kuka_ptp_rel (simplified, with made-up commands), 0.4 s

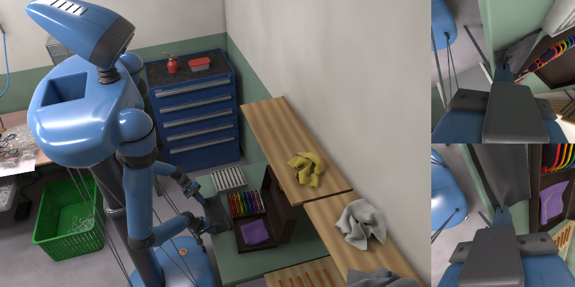R joints -45 -26 85 -31 -34 -21, 287 -100 28, 53 12 -84, 85 -8 52, 2. L joints 5 -27 77 68 -39 18, 274 101 28, 48 -55 -68, 79 -7 61, 2. Torso joints 841. Base. Camera 201 -1064 1463, 12 75 -66, 97 -24 -9

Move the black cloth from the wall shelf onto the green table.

R: PTP_REL {A1 0.07, A2 0.05, A3 -0.05, A4 0.16, A5 0.00, A6 -0.18}
R: GRIP(17.9)
L: PTP_REL {A1 0.03, A2 0.05, A3 -0.08, A4 -0.04, A5 -0.06, A6 0.02}
L: GRIP(16.1)
